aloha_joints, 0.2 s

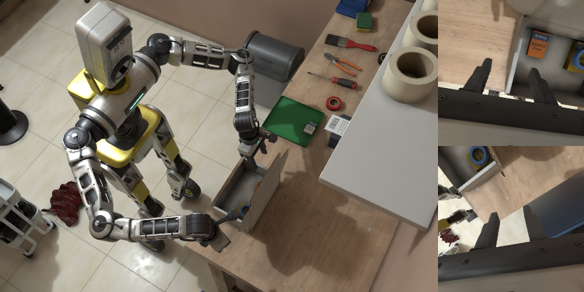R joints 85 38 -67 68 89 -95 -40, 568 -229 220, 9 24 -97, 94 -35 0, 40. L joints 70 32 -72 97 61 -91 60, 507 121 109, 26 -1 -97, -1 -100 1, 60. Torso joints 484. Base. Camera 901 -566 1560, -33 39 -86, 85 52 -9
[1.218, 0.558, -1.259, 1.693, 1.063, -1.585, 1.041, 0.55, 1.481, 0.666, -1.173, 1.194, 1.549, -1.664, -0.698, 0.36, 0.484, 0.000, 0.000, 0.000]

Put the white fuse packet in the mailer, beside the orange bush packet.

[1.188, 0.720, -1.220, 1.739, 1.098, -1.552, 0.932, 0.55, 1.480, 0.666, -1.173, 1.194, 1.549, -1.663, -0.698, 0.36, 0.484, 0.000, 0.000, 0.000]
